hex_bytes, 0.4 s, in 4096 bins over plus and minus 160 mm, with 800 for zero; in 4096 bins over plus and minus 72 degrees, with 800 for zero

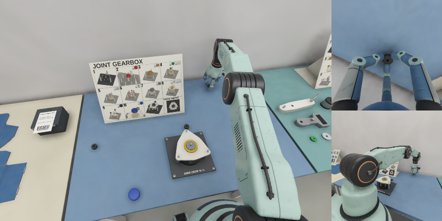R 268 675 698, -1 100 2, -95 0 -30, 21, tips 0 -16 147, 18 10 146, -17 10 146. Base. Camera 700, 0 80 60, 100 0 0

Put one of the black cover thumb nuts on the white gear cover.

95A9097517FD820801F49800800800800800800800800800800800800
